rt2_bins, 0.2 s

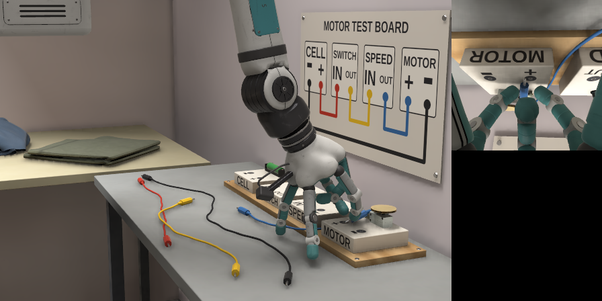R 540 -309 57, 54 -4 -84, 70 57 43, 93, tips 0 -125 123, 111 -36 129, 10 15 147, 13 -17 93, -17 -6 147. Base. Camera -40 -1259 383, 35 92 -20, 93 -36 -1

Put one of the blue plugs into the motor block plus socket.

0 132 126 127 131 130 120 105 128 128 128 128 128 128 128 128 128 128 128 128 128 128 128 128 128 128
